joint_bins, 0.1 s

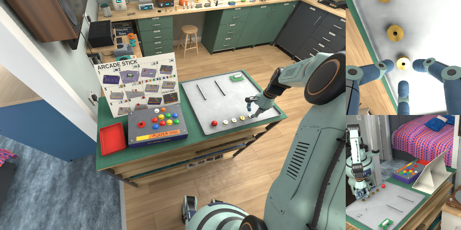R joints 18 41 83 3 48 0, 539 -180 53, 1 0 -100, 94 -34 1, 33, tips 0 -25 146, 21 12 146, -22 13 146. Torso joints 284. Base. Camera 43 219 673, 56 7 -83, 13 -99 0

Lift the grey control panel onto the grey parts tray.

128 126 128 128 130 128 61 128 128 128 129 129 128 128 128 128 128 128 128 128
